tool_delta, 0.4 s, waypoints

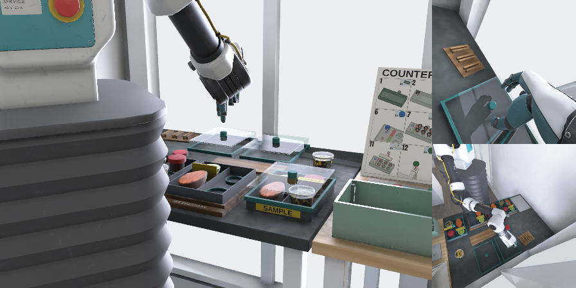R 14 337 1453, -1 100 0, -3 0 100, 66, tips 15 6 125, 24 87 126, 6 88 126, -10 41 66, -22 39 59. Base. Camera 439, -1 28 96, 100 2 0

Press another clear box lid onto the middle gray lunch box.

R498502500499499501499t500500500i500500500m500500500r500500500l500500500 B500500500
